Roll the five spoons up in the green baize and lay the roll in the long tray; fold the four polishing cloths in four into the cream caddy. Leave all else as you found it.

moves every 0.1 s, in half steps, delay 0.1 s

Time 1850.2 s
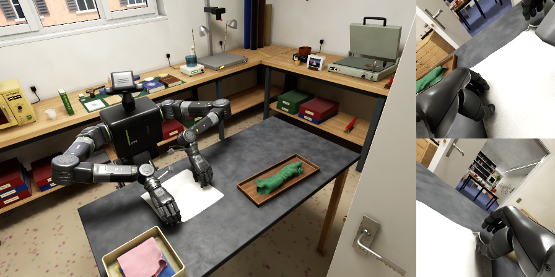C533 R454696416530586460552450431034t515522625i521571625m504571625r488571622l473573609e352642437 L476700470496600493437503578033t515477624i521429626m504429625r487429622l473427609e509649557

R518498475
R516498474
R516496474
R518498475
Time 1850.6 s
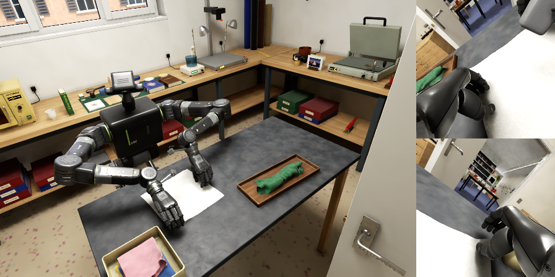C533 R457696410530586459552450431034t515522624i521571625m504571625r488571622l473573609e354643437 L476700470496600493437503578033t515477625i521429626m504429625r487429622l473427609e509649557

R517498477e514498503 Lt500501500
R512498479
R508496484
R505498491
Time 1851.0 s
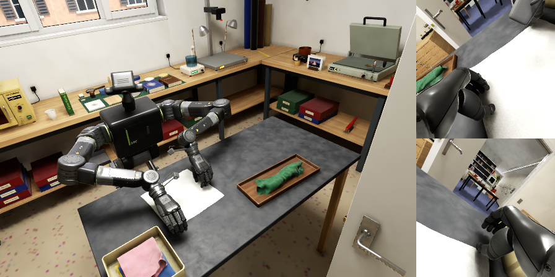C533 R461696405530586459552450431034t515522625i521571625m504571625r488571622l473573609e357643438 L476700470496600493437503578033t515477625i521429626m504429625r487429622l473427609e509649557

hold
hold
hold
R499492502502500501500
R497486501
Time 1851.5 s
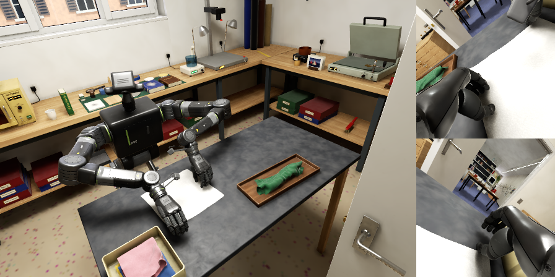C533 R461696405530587460552450431034t515522624i521571625m504571625r488571622l473573609e358643438 L476700470496600493437503578033t515477625i521429626m504429625r487429622l473427609e509649557

R496476505505500504500
R493472508508500507500
R485466516512498509500
R475466527517498511500
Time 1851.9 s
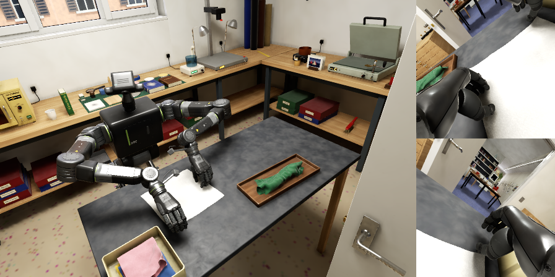C533 R460692406527589463553454429034t515522625i521571625m504571625r488571622l473573609e357640438 L476700470496600493437503578033t515477625i521429626m504429625r487429622l473427609e509649557

R462468539524496511500e472456507
R454474549527496512500
R449482556527496514500
R448492558525496514500
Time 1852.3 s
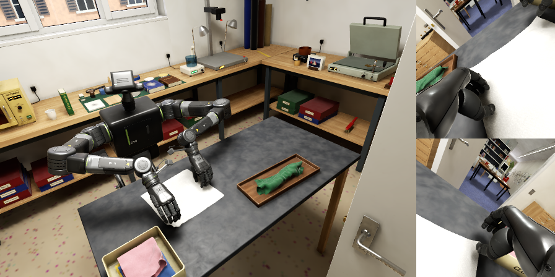C533 R451687416520596480558472424034t515522624i521571625m504571625r488571622l473573609e349631440 L476700470496600493437503578033t515477624i521429626m504429625r487429622l473427609e509649557

R448498558523496513500 Lt501502500
R452504554519496511500e465490502
R454510553517496511500e471492502
R459514551514498508500e476496502
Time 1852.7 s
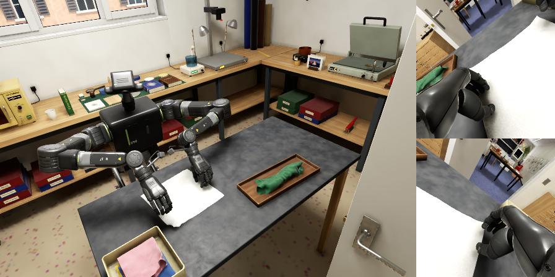C533 R442688427513599494562487423034t515522625i521571625m504571625r488571622l473573609e342629440 L476700470496600493437503578033t515477624i521429626m504429625r487429622l473427609e509649557

R467516543512498507500e478498500
R474524535511498506500
R482522525
R489522519503500503500
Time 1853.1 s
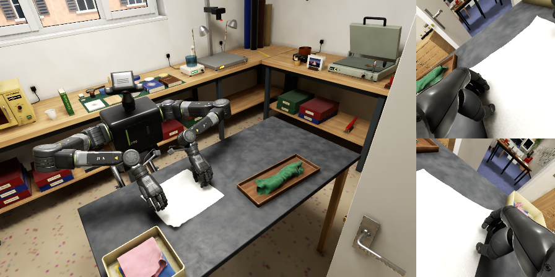C533 R437692434510600501563494423034t515522625i521571625m504571625r488571622l473573609e339629440 L476700470496600493437503578033t515477624i521429626m504429625r487429622l473427609e509649557

R493516512
R495510507
hold
hold
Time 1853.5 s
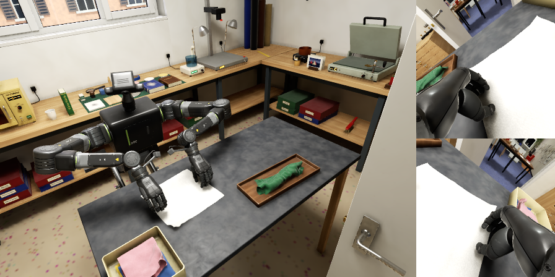C533 R435695436509600501563496423034t515522624i521571625m504571625r488571622l473573609e339631440 L476700470496600493437503578033t515477624i521429626m504429625r487429622l473427609e509649557

Lt500501501
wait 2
R500502500
R500508500
R502514501
R502518501 Lt500502500
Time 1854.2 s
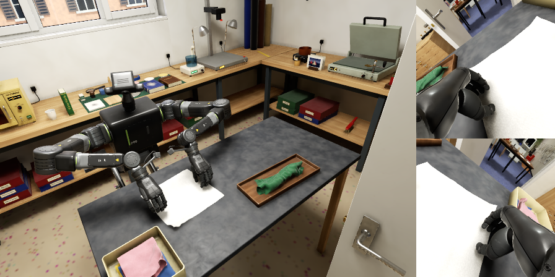C533 R435696436508600501563496423034t515522624i521571625m504571625r488571622l473573609e339631439 L476700470496600493437503578033t515477625i521429626m504429625r487429622l473427609e509649557

R503516499500498500500
R500512500
R500506500
hold
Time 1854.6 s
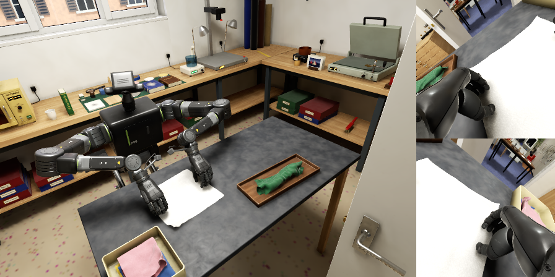C533 R436699435508600502564496423034t515522624i521571625m504571625r488571622l473573609e340633439 L476700470496600493437503578033t515477625i521429626m504429625r487429622l473427609e509649557

hold
Lt501502500
hold
R499498502
R499502502
R499504502 L499504502
R499506502
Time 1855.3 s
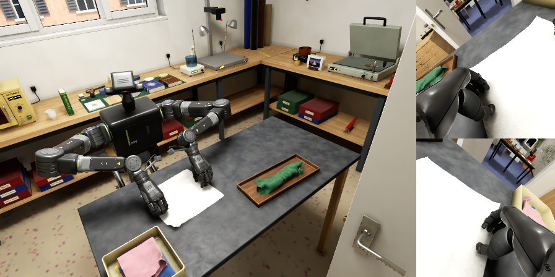C533 R436700435509600502564496423034t515523624i521571625m504571625r488571622l473573609e340634439 L476700470496600493437503578033t515477624i521429626m504429625r487429622l473427609e509649557

R499508502
hold
Rt501500500
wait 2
Rt501504500i500495500m500495500r500495500l500495500 Lt500496500i500506499m500504500r500506500l500505500
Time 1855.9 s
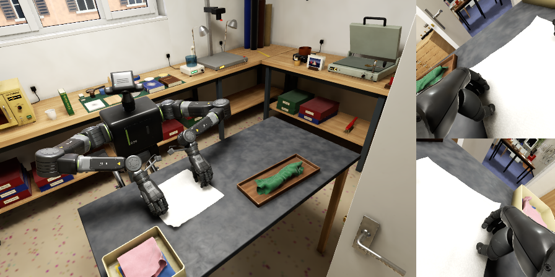C533 R436700436508600502564496423034t514523624i521571625m504571625r488571622l473573609e340634439 L476700470496600493437503578033t515477624i521429626m504429625r487429622l473427609e509649557

R499506502 Lt500491500
Ri500495500m500495500r500495500l500495500 Lt500494500i500506500m500505500r500506500l500505500
R498504499t500504500i500495500m500495500r500495500l500495500 L500504500i500504500m500505500r500504499l500505500
Ri500495500m500495500 Lt500497500i500503500
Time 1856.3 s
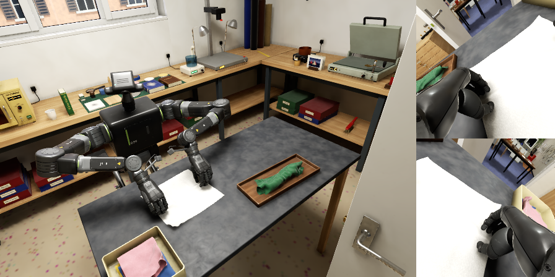C533 R436700436508600502564496423025t515526624i521565625m504566625r488565622l473568609e340634439 L476700470496600493437503578021t515471624i521436625m504435625r487436622l472433609e509649557

Rt500504500l500497500 Lt500495499m500501500r500504500l500505500
R499506502t500504500 L499504502t502481494i500509497m500504498l500504500
Rt500504500 Lt503470488i499515495m501507497r500503500
Rt501506499i500496499m500498499r500495500l500495500 L499504502t504471487i499516494m501508497r500502500l500502500
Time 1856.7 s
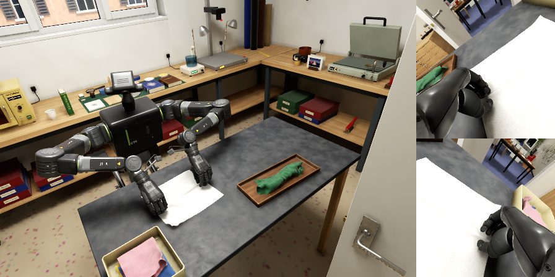C533 R436700436509600502564496423017t515530624i521561625m504562625r488563622l473565609e340634439 L476701470496600493437503578000t516457620i521443623m504439623r487440622l472438609e509649557

Rt502518494i499490497m500494498r500493500l500493500 Lt502481491r500502500l500502500
R497504501t503526490i499485495m500492497r500493500l500493500 L499502502t502485493i500511496m500504499r500502500l500503500
Rt502518493i499490496 L499504502t502489496i500509498m500503500
R497502501t501507498i500494499m500498500r500497500l500497500 Lt501495499i500506499m500502501r500501501l500502500
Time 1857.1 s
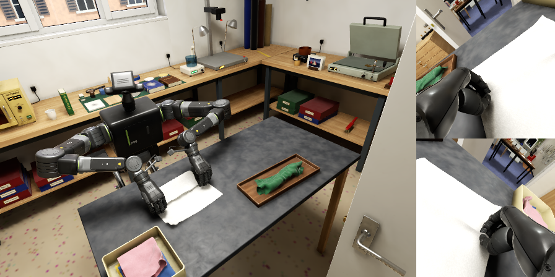C533 R436701436508600502564496423000t516542621i520555624m504556623r488556622l473558609e340634438 L476701470496600492437504578000t516455620i521442624m505441623r488443621l472440609e509649557

R499504502t500502500i500496499m500500501 Lt500499500i500505499m500501501r500501501l500502500
Rt500499501i500497500m500501502r500498500l500498500 L497506501500500500500t500501501i500504500r500502501l500503500
R499506502t499498501r500498500l500497500 Lt500502501i500503500
Rt500497501i500498500r500498500 Lt499503502i500501500m500500501
Rt500497501i500499500r500498500 L499506504t499503501r500501500
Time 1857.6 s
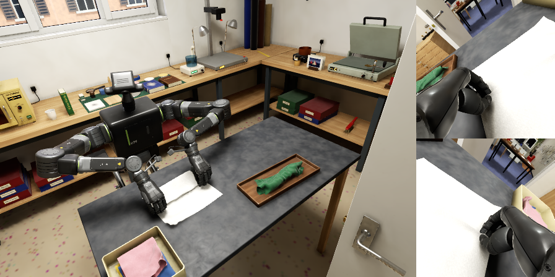C533 R436701435509600501564495423000t516540622i520555624m504554623r488553622l473554609e340634438 L476700469497600492437504577000t516458622i521444625m505443624r488446622l472444609e509649557

Rt500496501 Lt500503501
Ri500500501m500502502 Lt500504501r500501500l500501500
Rt499496502 Li500499500
Rr500499500 L499504502t499504501
Rl500499500 Lm499499501
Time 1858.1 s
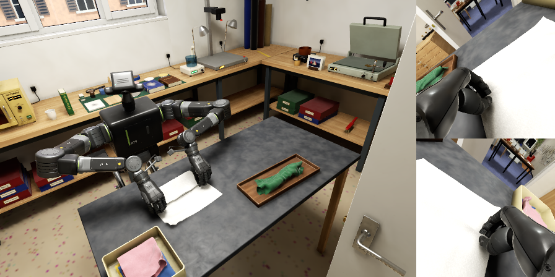C533 R436700435509600501564495423000t516538623i520554625m504553624r488551622l473553609e340634438 L476700470496600492437504577001t516460623i521443625m505443624r488447622l472445609e509649557

R497506501m500501501r500498500l500498500 L499506502t499504501
Ri501500500
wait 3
Rt500505498i499496498m500499500 L499504504t500497499i500503499m500500501
R499504504t501516494i499490496m500496499 Lt502485495i500509497m500503499
Rt503527487i499484493m500493497 Lt503475488i499515494m501506498
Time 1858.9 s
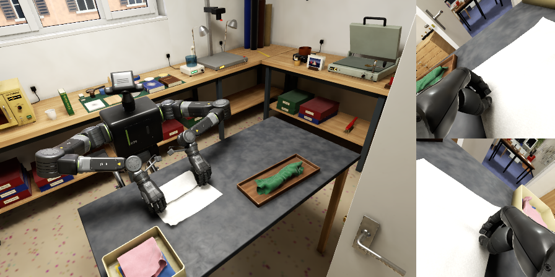C533 R436700435509600502564496423000t516539623i521553625m504553624r488549622l473551609e340634438 L476700470496600492437504577001t515459622i521444624m504444624r488447622l472445609e509649557

Rt504529485i499483492m500493497 Lt504473486i499515493m501507497
R497504501i497483492r500499500l500499500 Li499516494
Rm501493497 Lt504474486i499516493
Rt505527486i499482492r500499500l500498500 Lt503473486r499500500l501501500
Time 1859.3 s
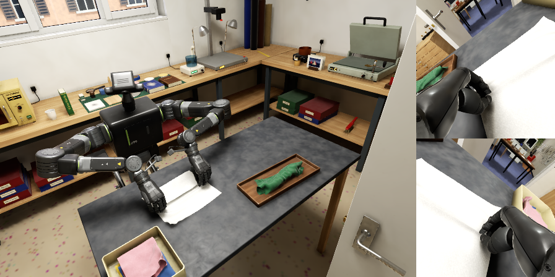C533 R436700436509600501564496423000t515543622i522553625m503551623r488549622l473551609e340634438 L476701470496600492437504577000t516458622i521445624m505444623r488448621l472445609e509649557

Rr500499500 L499504502i499516493m500508498r500501500
R499506502 Lt504473486
Rt505527486i499481491m501492497r500499500 Li500517493m500508497l500501500
hold
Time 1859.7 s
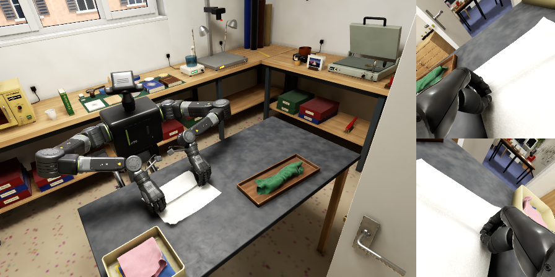C533 R436700436509600501564495423000t514543622i519553625m504551623r488547622l473549609e340634438 L476700470496600492437504578000t516457622i522445625m504445624r488448621l473446609e509649557

hold
R497506501
L501506503i502518492
hold
Lt504473485r500501500
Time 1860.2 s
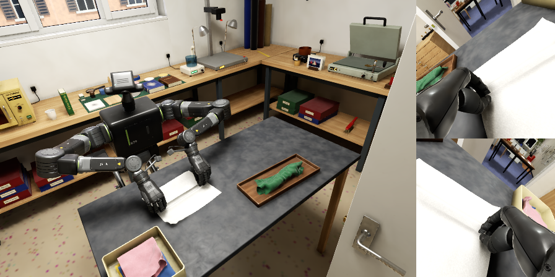C533 R436700436509600501564495423000t516543622i523552625m505551624r488547622l473549609e340634438 L476700470496600492437504578000t516457622i520445625m504445624r488449621l473447609e509649557

Li492515493m500507497l500501500
Lt503475486i491513494
Li492514494
Li496517493
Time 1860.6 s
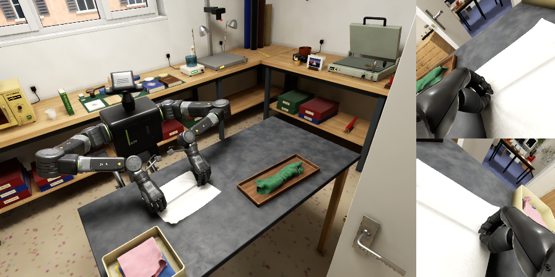C533 R436700436509600501564495423000t516543622i523553625m505551624r488547622l473549609e340634438 L476701470496600492437504578000t514454621i524446625m503446623r488450621l472447609e509650557

hold
Li498518492m502508497
R498504499 L503504503
R498500499 L503500503
R498496499502502501500 L501496503i492515493l500501500
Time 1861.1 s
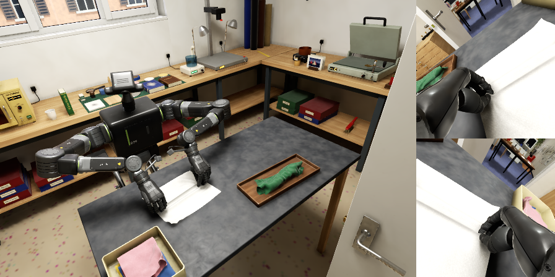C533 R436700436509600502564496423000t516543622i523553625m505551624r488547622l473549609e340634438 L476700470496600492437504578000t516454621i528448625m504446624r488450621l472448609e509649557

R497490501 L499488502
R497484501 L499482502t503475487
R496478500 L500478504i498518492m501510496r500501500
R496472500 L500474504502498501500i500519491
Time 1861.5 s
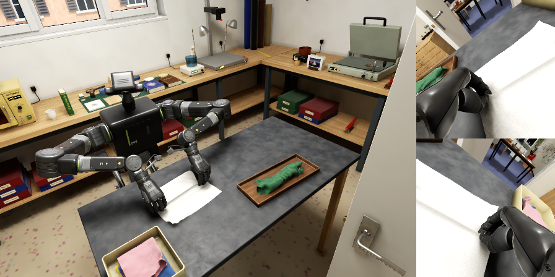C533 R436699436509600503563497423000t516543622i523553625m505551624r488547622l473549609e340633439 L475699469496600492437504578000t511453621i519445625m504444626r488450621l472449609e509648557

R495470502500502500500t503528485 L500470504t508476487i500520491
R494466504 L500466506501500498500
R492466505m500491496 L500464506m501512494
R493466506 L499466508t507475486l500501500
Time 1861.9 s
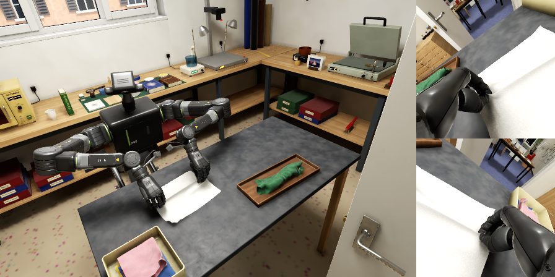C533 R436694436509600503563497422000t516543622i523553625m505551624r488547622l473549609e339632439 L475694470496600493437503577000t512453621i522445626m504443626r488451621l472449609e509646557

R493472506i496480491e497480507 L500470506500500500500
R494478504499502502500e496484505 L500478504
R495484502 L500484504
Rt504528485i497479491
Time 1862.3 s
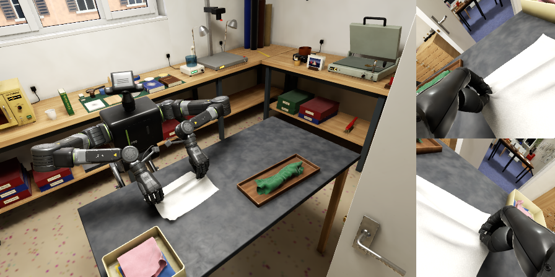C533 R435689437508600502563497422000t516544622i522553626m503550624r488547622l473549609e338628440 L475689471496600493437503578000t512453621i522445626m505443626r488451621l472449609e509644558

R498496499500500500500m501492496 L501494503
hold
Rt504529485i497479490m501491496
hold
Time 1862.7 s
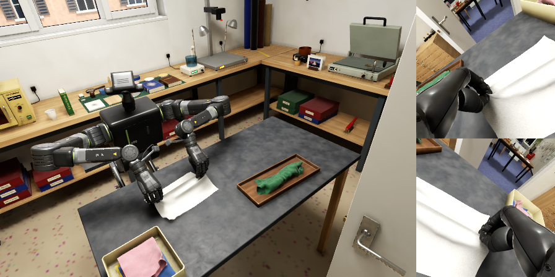C533 R435688437508600503563497422000t516543623i522552626m503549624r488547622l473549609e338628440 L474688471496600493437503578000t512453621i522445626m505443626r488451621l472450609e508644558

Rt504530484
Ri497478490
R497494501 L503494503
R495490502 L500490504
R494480504m503491496 L500480506500502500500
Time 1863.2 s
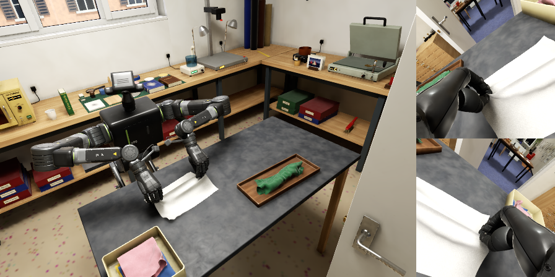C533 R435688438508600503562497422000t516543623i522552626m502549625r488547621l473549609e338628441 L474688471496600493437503578000t512453621i522445626m505443626r488451621l472450609e508644558

R491470507500502500500 L495470509e498478506
R488460510 L493460512e497474507
R484452513m500491495 L491452514
R483446517498502499500 L490446515499502497500
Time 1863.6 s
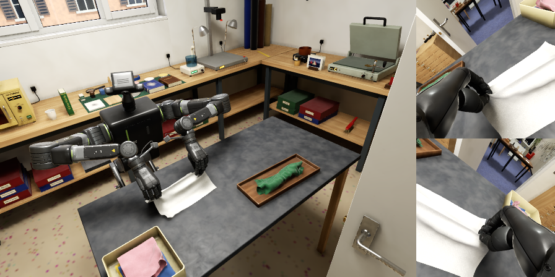C533 R434683439508600503562497422000t516543623i522552626m505549625r488547621l473549609e336626441 L474683472496600493438503578000t512453621i522445626m505443626r488451621l472450609e508640558

R480448518 L487448517
R479450522 L486448520500502500500
R476452523500502500500 L483452523500502500500
R475454527t504531484e482476514 L482452525500502500500
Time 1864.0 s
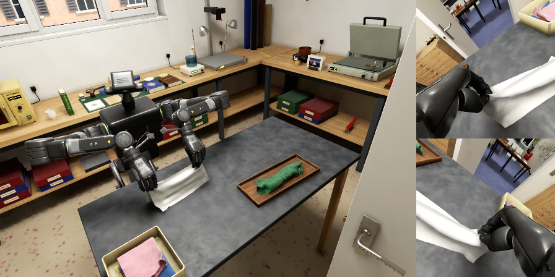C533 R430674442509600502561496421000t516543623i522552626m503548625r488547621l473549609e333622443 L471674475496600493439503579000t512453621i522445626m505443626r488451621l472450609e507636560

R472456528500502500500 L479456526500502500500
R472460530 L479460528
R472468530500502500500t504531483m502491495 L478468530
R474476531i496477489m502490495 L478476530
